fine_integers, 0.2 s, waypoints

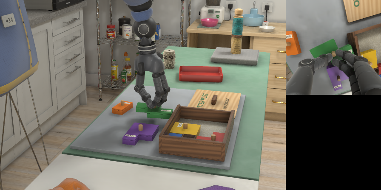R 667 -61 90, 10 1 -99, 89 -44 9, 1, tips 0 -13 176, 15 15 179, -15 6 175. Camera 889 -1516 643, -16 93 -34, 98 17 0
66661,-6139,9004,26262,16281,1369,64,0,-1274,17616,1517,1489,17875,-1517,590,17543

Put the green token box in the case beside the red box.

66662,-6137,13004,26262,16277,1334,0,0,-596,17286,1517,567,17558,-1517,547,17508
